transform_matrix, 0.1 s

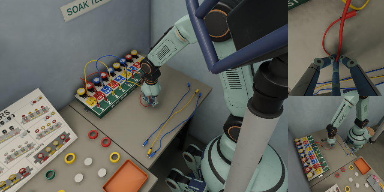R 373 13 28, 1 1 -100, -74 -67 -1, 1, tips 0 -5 148, 2 5 148, -13 7 148. Base. Camera -1 489 781, 43 -49 -76, -77 -64 -3
matrix: 0.668 -0.744 0.009 0.373 -0.744 -0.668 0.005 0.013 0.002 -0.010 -1.000 0.028; gripper: 0.001; thumb: 0.000 -0.005 0.148; index: 0.002 0.005 0.148; middle: -0.013 0.007 0.148
base: 0.000 0.000 0.000

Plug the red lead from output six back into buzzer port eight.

gripper: 0.012; thumb: 0.000 0.008 0.140; index: -0.014 -0.008 0.136; middle: -0.015 0.009 0.148
